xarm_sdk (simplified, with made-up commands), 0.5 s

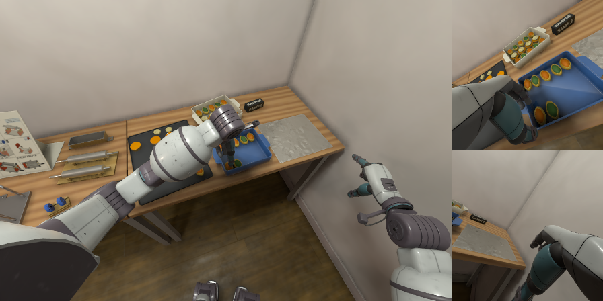R 516 -413 936, 56 -1 -83, 83 -2 56, 86, tips 21 -14 152, 22 130 153, 9 54 93. L 545 76 905, -25 -17 -95, -77 -56 31, 55, tips 22 -20 153, 33 -96 154, 9 -95 155. Base. Head 9 53. Camera 129 12 1519, 59 9 -80, 15 -99 0
right.set_servo_cartesian([516.2, -412.7, 935.8, 146.2, -0.1, 89.1])
right.set_gripper_position(611)
right.move_thumb(21.5, -13.9, 151.8)
right.move_index(21.8, 129.9, 152.7)
right.move_middle(8.6, 54.2, 92.9)
left.set_servo_cartesian([544.8, 76.4, 905.1, 162.2, 0.6, -54.4])
left.set_gripper_position(390)
left.move_thumb(21.6, -20.4, 153.3)
left.move_index(33.3, -95.5, 154.5)
left.move_middle(9.5, -95.2, 154.9)
base.move(0.0, 0.0, 0.0)
head.move(8.9, 53.4)

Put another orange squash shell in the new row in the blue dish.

right.set_servo_cartesian([515.8, -413.4, 935.6, 146.2, -0.1, 89.0])
right.set_gripper_position(613)
right.move_thumb(21.2, -13.5, 151.9)
right.move_index(22.0, 129.5, 152.5)
right.move_middle(8.6, 54.1, 92.8)
left.set_servo_cartesian([503.1, 171.6, 873.9, 177.7, 0.5, -44.0])
left.set_gripper_position(391)
left.move_thumb(21.5, -20.1, 153.3)
left.move_middle(9.5, -95.1, 154.9)
base.move(0.0, -0.1, 0.0)
